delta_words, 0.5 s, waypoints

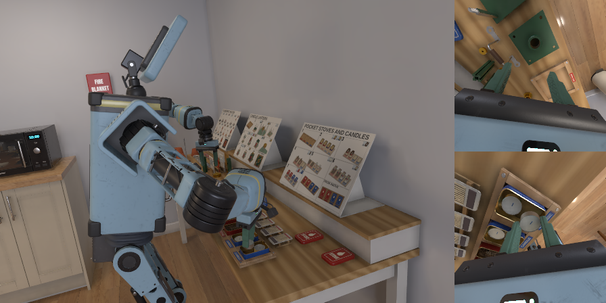R 16 521 896, -13 99 6, -44 0 -90, 36. L -134 399 1467, 0 100 -1, -90 0 44, 67. Base. Camera 1386, -2 23 97, 99 10 0

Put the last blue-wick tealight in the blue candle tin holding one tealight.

R down 6 away 1 tipaway 0 close 5 L right 0 B500500500
